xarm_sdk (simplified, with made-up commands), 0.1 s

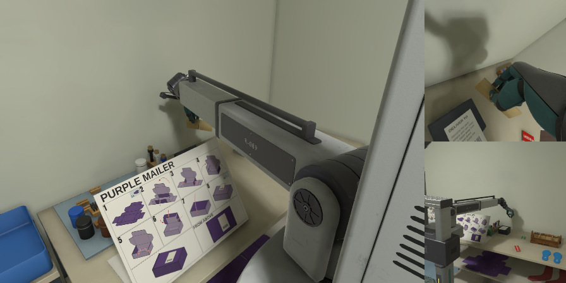R 822 -326 203, -3 -6 -100, 43 -90 5, 0, tips 17 44 118, 22 59 122, 4 58 121, -9 31 79, -18 32 71. Base. Camera -45 371 675, 65 -60 -46, -69 -73 -2
arm.set_servo_cartesian([821.5, -326.4, 203.0, 177.3, 2.9, 25.1])
arm.set_gripper_position(0)
arm.move_thumb(17.5, 44.3, 117.6)
arm.move_index(21.7, 59.3, 121.8)
arm.move_middle(4.2, 57.6, 121.0)
arm.move_ring(-8.5, 31.4, 78.6)
arm.move_little(-18.3, 32.0, 70.5)
base.move(0.0, 0.0, 0.0)

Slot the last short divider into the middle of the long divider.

arm.set_servo_cartesian([817.3, -320.4, 207.8, 177.0, 2.8, 25.1])
arm.move_thumb(19.9, 58.5, 110.4)
arm.move_index(21.1, 50.4, 119.6)
arm.move_middle(4.6, 51.7, 118.1)
arm.move_ring(-8.6, 30.6, 77.9)
arm.move_little(-17.9, 32.2, 70.9)
base.move(-1.8, -62.9, -0.1)
